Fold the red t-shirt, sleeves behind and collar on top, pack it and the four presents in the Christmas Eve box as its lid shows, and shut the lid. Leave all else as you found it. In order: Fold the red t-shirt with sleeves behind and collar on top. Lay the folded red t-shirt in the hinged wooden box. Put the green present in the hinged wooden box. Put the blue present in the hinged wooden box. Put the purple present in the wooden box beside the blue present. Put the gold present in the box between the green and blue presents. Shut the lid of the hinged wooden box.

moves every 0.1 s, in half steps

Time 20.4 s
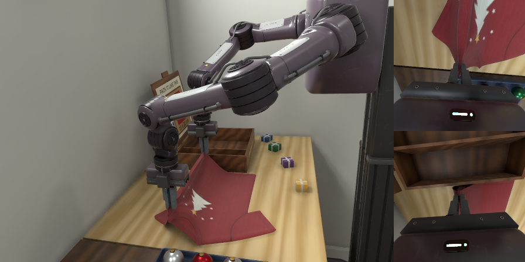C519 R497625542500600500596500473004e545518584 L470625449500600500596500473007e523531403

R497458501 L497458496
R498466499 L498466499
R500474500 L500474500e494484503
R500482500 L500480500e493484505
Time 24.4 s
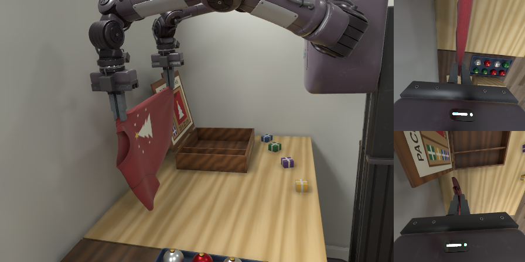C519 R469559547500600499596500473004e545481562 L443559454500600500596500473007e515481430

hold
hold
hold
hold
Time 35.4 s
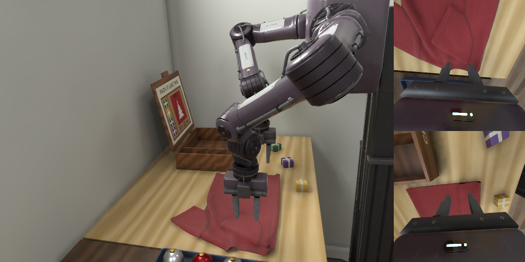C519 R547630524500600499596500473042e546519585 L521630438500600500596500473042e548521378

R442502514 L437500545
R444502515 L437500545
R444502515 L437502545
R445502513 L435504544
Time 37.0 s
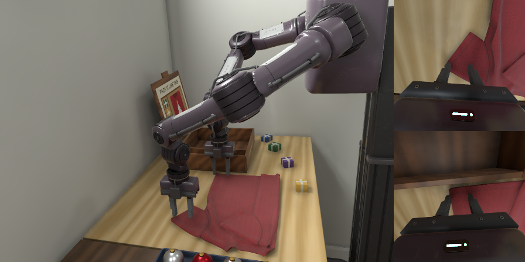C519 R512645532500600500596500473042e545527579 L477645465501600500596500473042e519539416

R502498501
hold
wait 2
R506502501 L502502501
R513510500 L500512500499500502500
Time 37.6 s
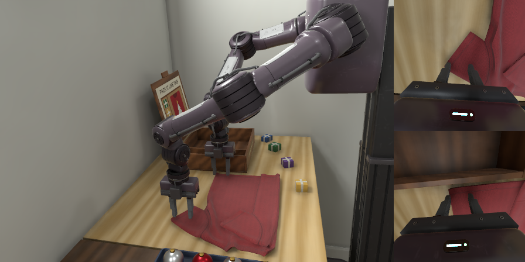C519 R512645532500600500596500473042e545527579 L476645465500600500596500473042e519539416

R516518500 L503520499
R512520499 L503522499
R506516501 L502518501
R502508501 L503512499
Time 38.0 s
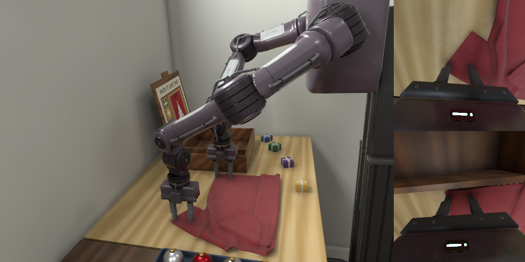C519 R514648532499600500596501473042e545529579 L476648465499600500596501473042e519541417

R502508501
L503508499
hold
R504506502
L503506499
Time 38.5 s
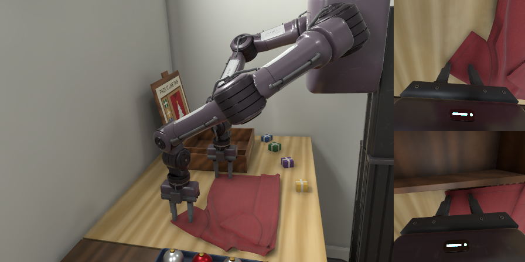C519 R514648532500600500596500473042e545530578 L476648465500600500596500473042e519541417

hold
hold
R504504502501500498490 L503506499500500500490
R504504502501500498490 L503506499500500500490
R502504501500500500490 L503504499500500500490
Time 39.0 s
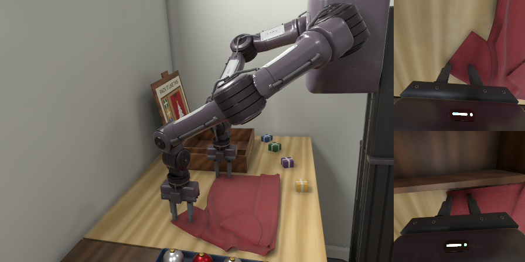C519 R514648532500600500596500473032e545530578 L476648465500600500596500473035e519541417

R504504502500500500490
R504504502500500500490 L504506500498500499490
R504504502500500500490 L504504500498500499490
R504504502500500500490 L504504500500500500490
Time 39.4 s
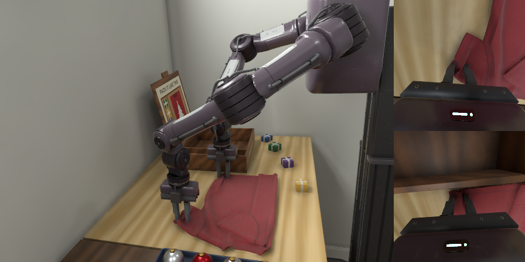C519 R514648531500600500596500473023e545530578 L476648465500600500596500473023e519541417

R504504502500500500490 L504506500500500500490
R504504502500500500490 L505506498500500500490
R503506504500500500493 L505504498500500500490
R503506504500500500493
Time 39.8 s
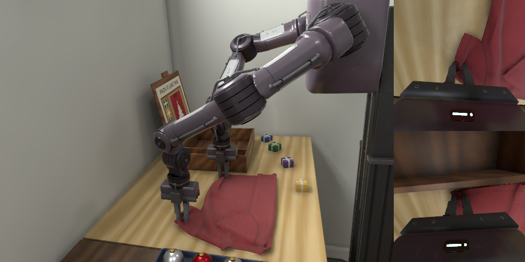C519 R514648531500600500596500473013e545530578 L476648465499600500596501473013e519541417

R504504502501500498493 L504506500498500499493
L504506500498500499493
L504506500500500500493
L504504500500500500493
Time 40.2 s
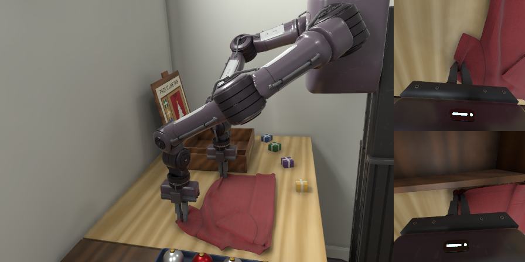C519 R514648531500600500596500473005e545530578 L476648465499600500596501473004e519541417

hold
L503506499
hold
hold
R504506502
hold
hold
R504504502
hold
L504508500
hold
R504506502 L504506500
hold
hold
R504504502
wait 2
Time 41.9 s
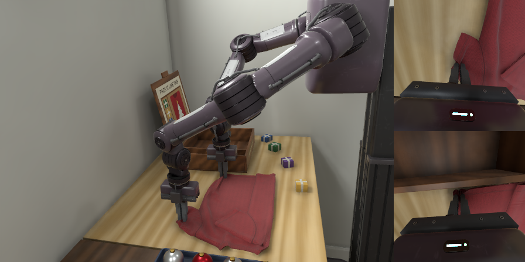C519 R514648531500600500596500473005e545530578 L476648465499600500596501473004e519541417

hold
R504506502
hold
R504504502
hold
hold
hold
R504506502
hold
hold
R504504502
hold
hold
R504506502
hold
R504504502
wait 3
R504506502
hold
hold
R504504502
hold
L504508500
R504506502
L504506500
hold
hold
R504504502
hold
hold
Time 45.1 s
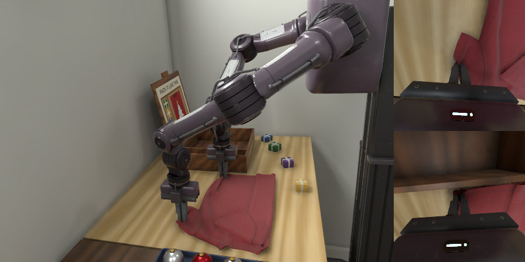C519 R514648531500600500596500473005e545530578 L476648465499600500596501473004e519541417

R498502504 L497502501
R493498505 L492500502
R485494506 L484494505
R478490506499498502500 L476488507
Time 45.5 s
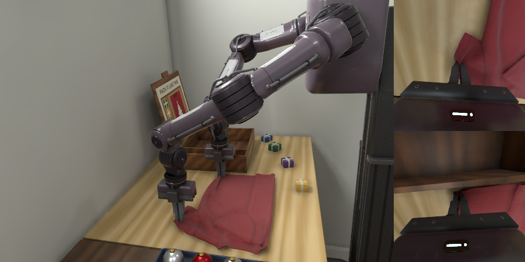C519 R511647532500600500596500473004e545530578 L473648466500600500596500473004e518541419

R470488509 L467488510
R467490511 L461488513500500500500
R465494510 L460490515
R464498512 L458494514
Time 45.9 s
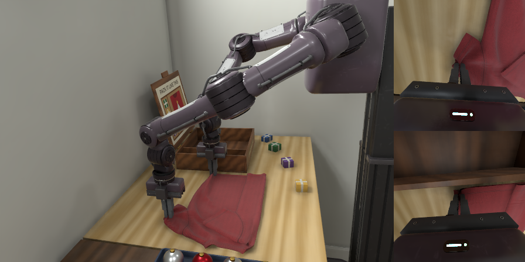C519 R503646534500600500596500473004e544529576 L464646468500600500596500473004e515540427

R464498512 L458496514
R464498512 L460496515
R469498511 L467496511
R476498510 L472496510
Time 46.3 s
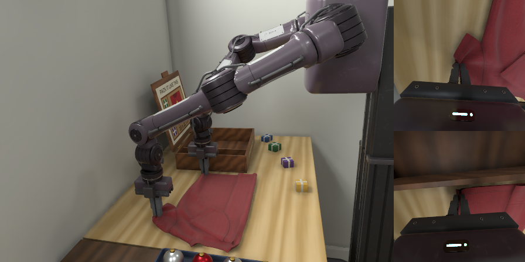C519 R495646537500600500596500473004e543530572 L455646471501600500596499473004e513540440

R483498507 L480496507
R488498505 L488496505
R496498503 L499496502
hold
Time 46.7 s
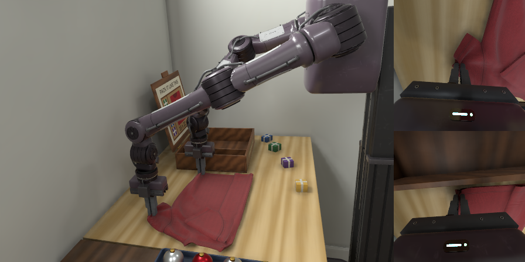C519 R492646537500600500596500473004e543530570 L452646472500600500596500473004e514541450

hold
L507496499
hold
hold
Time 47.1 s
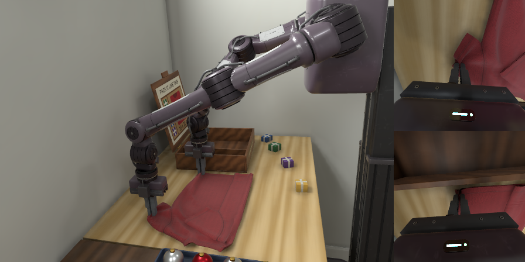C519 R492646537500600500596500473004e543530570 L451646472500600500596500473004e514541450

hold
hold
R504496502 L510490499
R504492502 L511480497
R504486500499502502500 L514470496501500503500
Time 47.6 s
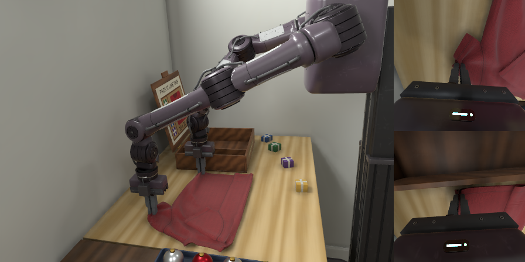C519 R492645538500600500596500473004e543530570 L452644472500600500596500473004e513540446

R505484498500502504500 L516464495
R506480501e497484505 L519456494501500503500
R508478502503500504500 L522452496502500505500
R509478500502500505500 L529452493501500507500
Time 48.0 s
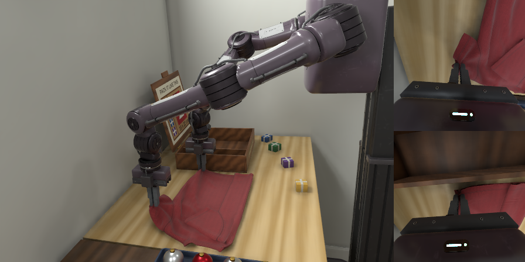C519 R493641537497600501596503473004e543526573 L455635471497600501596503473004e513536430

R510480499501500507500 L533456493501500507500
R512484499501500510500 L536462492502500508500
R512486499503500511500 L541468491503500511500
R514488499505500512500 L544472490503500511500
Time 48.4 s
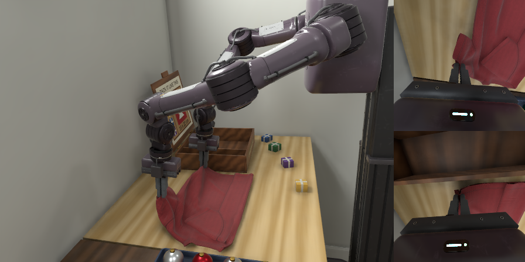C519 R495638537490599502596510473004e544523578 L463627468489599502596511473004e517532415

R515490497503500511500 L547476489503500511500
R513490498502500513500 L547480489503500511500
R513492498502500513500 L549484490503500511500
R514494499503500511500 L549488490505500512500
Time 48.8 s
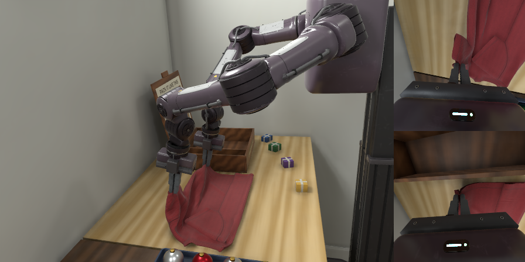C519 R498636536481598505594520473004e545521581 L473622466481598505594520474004e523531403

R516496500504500514500 L550494488505500512500
R517500498504500514500 L548502487504500514500
R518506496503500515500 L548510487503502515500
R515510497505500516500 L547516489503502515500
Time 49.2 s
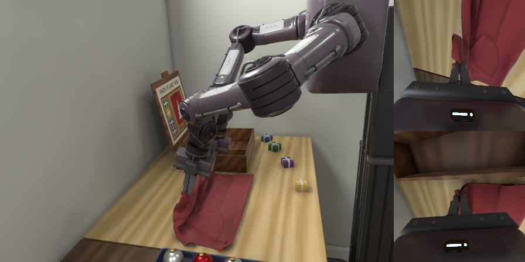C519 R501636535471595508592530474004e545522583 L483623463470595508592531474004e531530392

R515510497505500516500 L543522492505500516500e529496472
R513510498503500515500 L541526491505500516500
R513512498503500515500 L540526490506500515500
R513512498505500516500e505526496 L539528491506500515500
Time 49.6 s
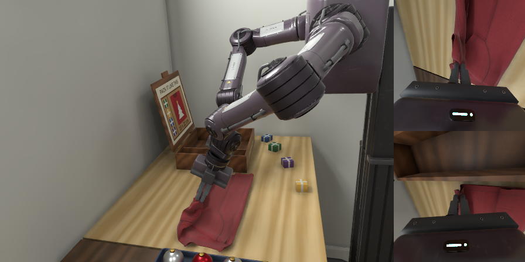C519 R503639534459591511587542475004e546525582 L492629460460591511587542475004e539529386

R513512498505500516500e507530499 L538530493505500516500
R510512499503500515500e508528502 L536534492505500516500
R509512500504500514500e507528499 L532534492505500516500
R508510502504500514500e507524499 L524530493504500514500
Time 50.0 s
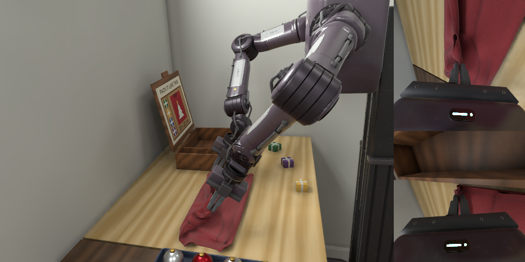C519 R505641534449585514582553476004e547531583 L500636458449585514582553477004e543531383

R507508499503500511500e506520501 L520526497503500511500
R504506500502500508500 L514520499501500510500
R502504501502500505500 L510512499501500507500
R502500501 L505504498
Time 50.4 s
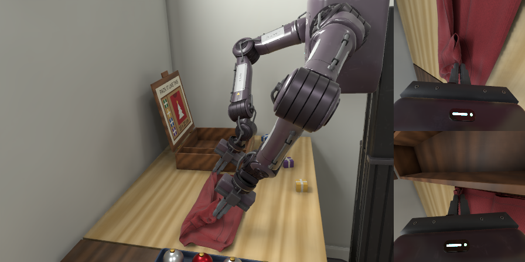C519 R506643534444581516578558478004e548534582 L503641457444581515578558477004e544535384

L504500502502500501500
hold
L502498501
hold
hold
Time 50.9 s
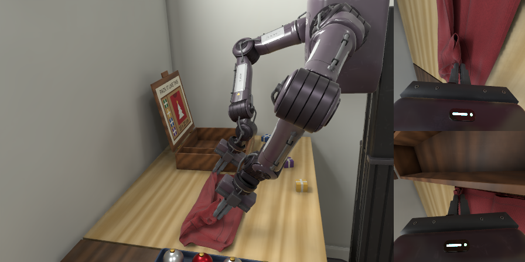C519 R506643534444581516578558478004e548534582 L503642457444581516578559478004e544535384

R502500501499500502530 L502498501500500500530
hold
R502498501500500500500
hold
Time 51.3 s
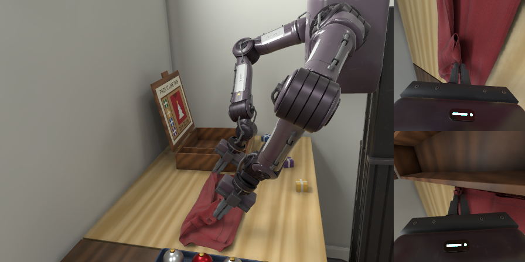C519 R506643534444581516578559478009e548534582 L503642457444581516578558478005e544535384

hold
hold
hold
hold
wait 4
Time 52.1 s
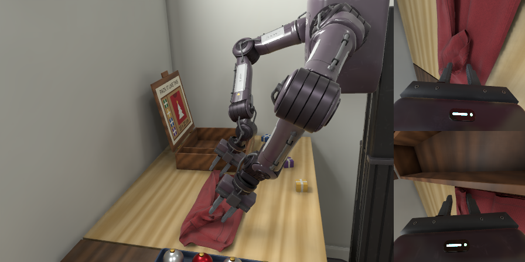C519 R506643534444581516578559478034e548534582 L503642457444581516578558478034e544535384

R502496501498500495540 L503498504498500495540
R502492501497500489540 L503494504497500489540
R502490501496500482540 L500490504493500483540
R502488501494500477540 L501490503493500476540
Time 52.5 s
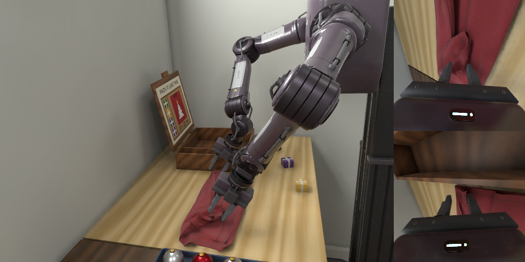C519 R506642534453587514584549476045e549533584 L503640458452587513584549476043e543533384

R502488501491500475540 L501490503494500474540
R504492502492500473527 L501492503494500474530
R504496502494500474500 L501496503491500475500
R503498499493500476500 L501500503491500475500
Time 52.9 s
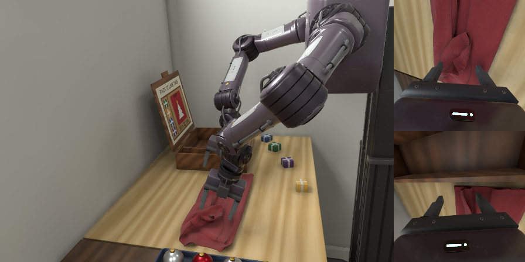C519 R506641534471595508592530474079e549531586 L502639458470595508592531474080e539533387

R504500500491500475500e492492489 L503502504492500473500
R504500500492500473500 L503500504492500473500
R506498501494500474500 L502500505492500473500
R506500501493500476500 L502500505492500473500
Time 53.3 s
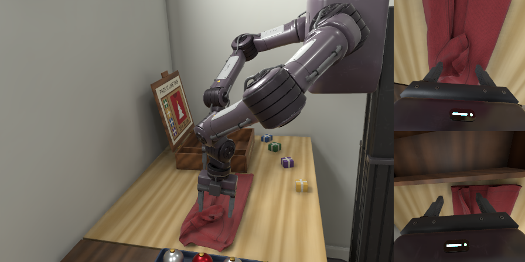C519 R507641534491600503596509473079e547530584 L502640459491600503596510473080e532535394

R506500501493500476500 L500500504491500475500
R508500502493500476500 L501500503493500476500
R506498501495500479500 L501498503494500481500
R504496500496500486500 L503498504494500485500
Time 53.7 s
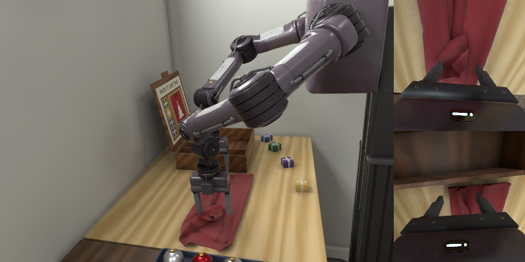C519 R507641534508600498596492473079e546531580 L502640460507600498596492473080e527537401

R504498502497500494500
R504498502
hold
R502498501
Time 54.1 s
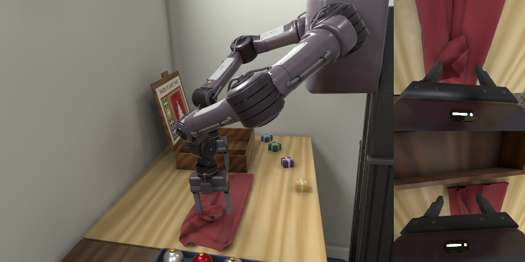C519 R508641534510599497596490473079e546531579 L502640460509600497596490473080e525538403

R502500501
R504506502499500497500 L503504499500500496500
R506512501499500493500 L504510500499500493500
R514512499499498490500 L512512499498502492500
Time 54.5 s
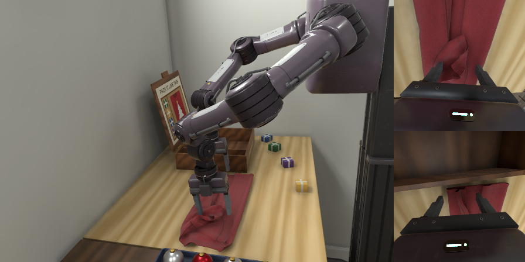C519 R508643534514599496595486473079e546532577 L502642460513599496595487473080e525539405

R522510496498498492500 L521510495497502489500
R526504494 L526506494
R529500493 L531500494
R528498495500500500500 L534498491e504492488
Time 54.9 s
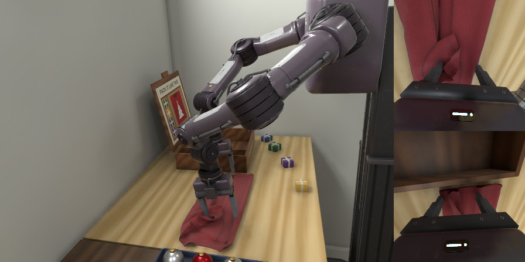C519 R513644532516599496595483474079e546533578 L508643458517598495595482473080e525540404

R528498495 L533498490e505492487
R528500495 L530498491
R528500495 L532498492
R526498494 L532498492
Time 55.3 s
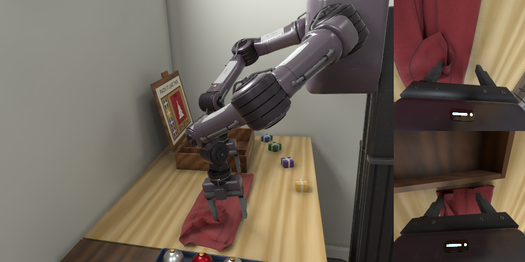C519 R519644530516599496595483474079e547534581 L514643456517598495595482473080e528538401

R528498495 L532498492
R528498495 L532498492
R526498494 L533498490
R526498494 L533498490
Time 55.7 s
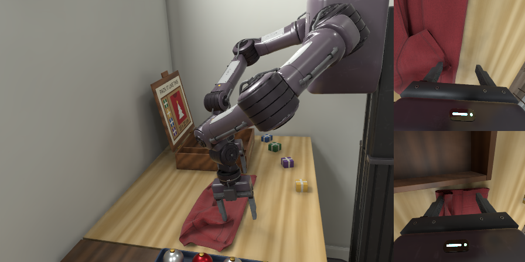C519 R525644529516599496595483474079e549534583 L521643454517598495595482473080e530538397

R528496495 L530496491
R525490495501500503500 L527490492501500503500
R521484495502500505500e501488510 L525484495502500505500
R517478498502500505500e500484509 L521478495502500505500
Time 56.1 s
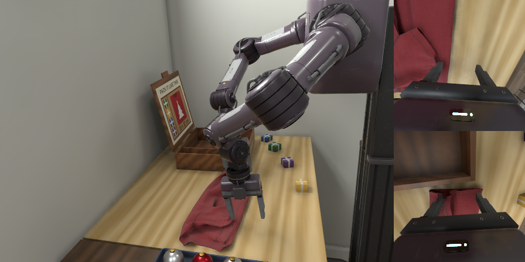C519 R529641528514599497595486474079e549534585 L527640452514599496595485473080e533536393

R514472499 L515472497502500505500
R510470499501500503500 L510470499502500505500
R506470501502500505500 L507470499
R506476501 L506474501501500503500
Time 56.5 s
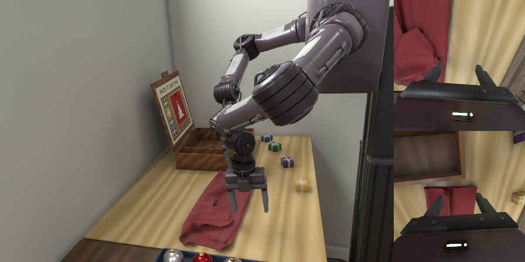C519 R531635527511599497596489473079e550530588 L528634451511599497595488473080e536533389

R504482500501500503500 L504482502
L502490501
hold
hold
hold
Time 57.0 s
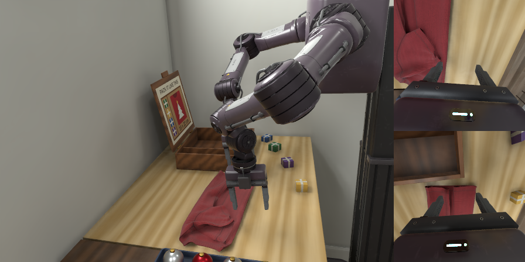C519 R531633527510599498596490473079e550529588 L528633451511599497596489473080e536532389

B500500504
B500500516
B500500533
B500500549
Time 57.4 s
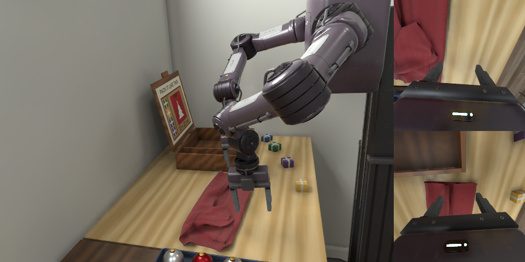C519 R530633523510599498597490478079e545529585 L531632447511599498597489477080e542532385

B500500559
B500500564
B500500564
B500500559
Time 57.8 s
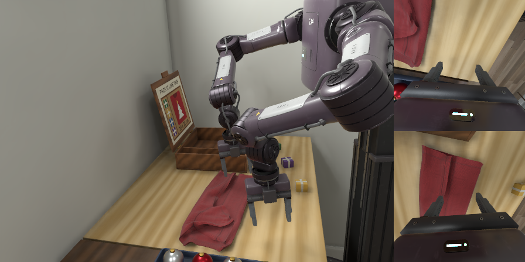C519 R526633506510599500599490497079e529529570 L541633432511599500599489496080e564532373

L503498504 B500500550
B500500536
B500500519
hold
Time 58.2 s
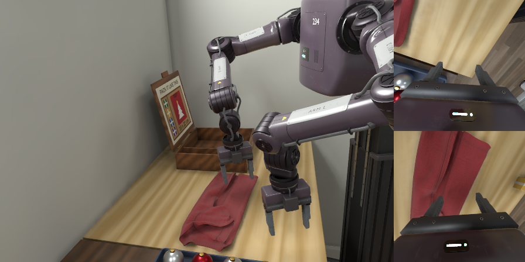C519 R525633495510599502599490509079e521529560 L549633424511599501599489508080e578532368

hold
hold
hold
hold
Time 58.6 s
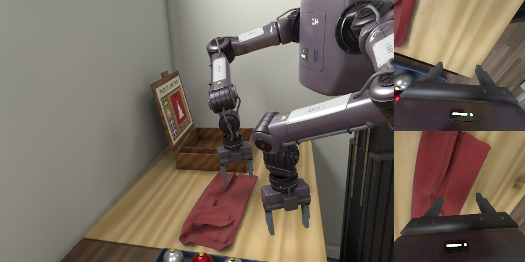C519 R525633496510599501599490509079e521529560 L549633424511599501599489508080e578532368

R499498506500496500463 L501498512500496500462
R495496513499492502500 L499498527499492502500
R491496520497488501500 L496496541498488504500
R488496526497482501500 L495496552500482504500
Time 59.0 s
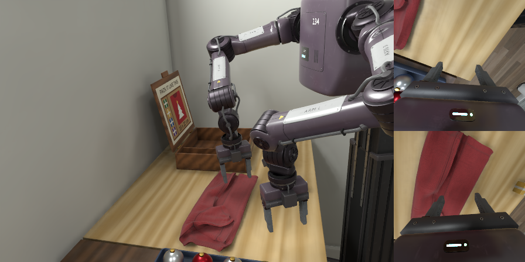C519 R523633498510600501598490514067e521528562 L548632429510600501599490514080e575534370

R486496531497478501500 L494496565500478504500
R483494532496474503500 L496496575500474504500
R485494533496472503500 L493496580500472504500
R485496535497474501500 L492496582500472504500e440524547
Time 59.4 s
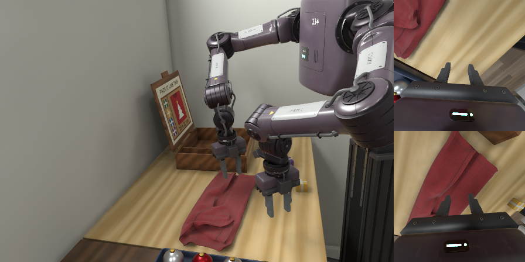C519 R520632505508600501594492534042e521525567 L546632444506600503594494532042e567541377

R485496533497474501500 L493496580499472506500e430508553
R486496531496472503500 L491498579499472506500e428502561
R487498532496472503500 L493498580500472504500e428496566
R488498530496474503500 L493498580500472504500e430494574
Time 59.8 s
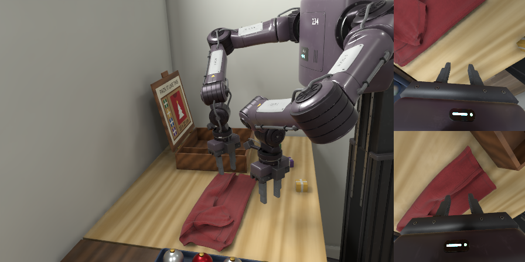C519 R516632512507600500585494553042e522521572 L544632462501600503585497552042e551542390

R488498530496474503500 L494498579500472504500e434488580
R488498530496472503500 L496498580500472504500e441488584
R489498528497472501500 L494498579499472506500e452494588
R490498527497474501500 L494498579499472506500e459494592
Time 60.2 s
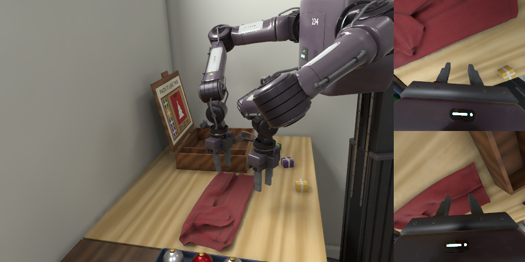C519 R513631518506600499572497570042e524518577 L542631480497600502572501569042e538540409

R490500527497474501500 L494500579500472504500e469496588
R495502527497474501500 L494500579503472504500e476492587
R494504524498474499500 L496502580504474502500e486498581
R494506524498474499500e508510515 L496506580504474502500e498512576
